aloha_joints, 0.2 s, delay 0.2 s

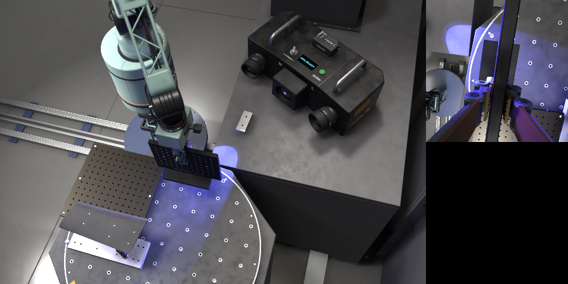R joints 53 24 120 1 35 -54, 407 -495 241, 2 0 -100, 1 -100 0, 15. Torso joints 211. Camera 825 -1145 1644, -21 45 -87, 95 29 -8
[0.927, 0.422, 2.093, 0.022, 0.617, -0.950, 0.09, 0.211]

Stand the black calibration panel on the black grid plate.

[1.085, 0.396, 2.132, -0.003, 0.612, -1.082, 0.00, 0.211]
